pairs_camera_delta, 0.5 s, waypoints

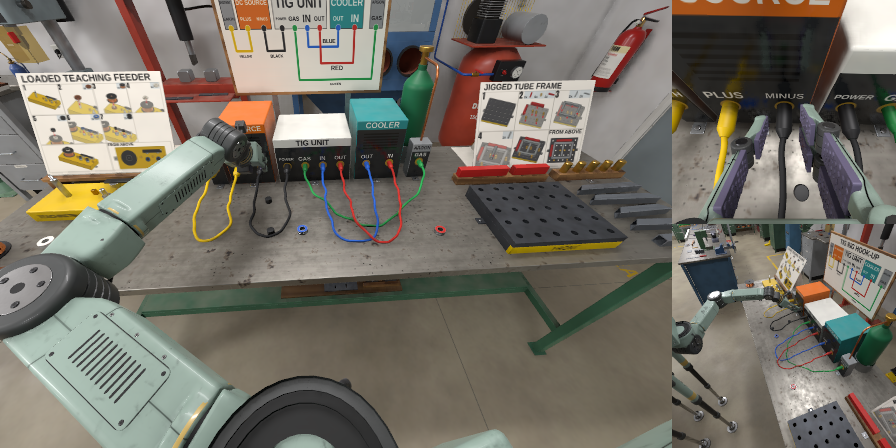R -248 -186 754, -6 -4 100, 100 -6 5, 34. Base. Camera 501, 0 -72 -70

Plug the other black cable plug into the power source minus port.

position x=+6 y=+13 z=-111 rotation rx=+0.7 ry=+0.3 rz=+0.4 grip=+27 | base forward=+0 left=+0 turn_left=+0.0
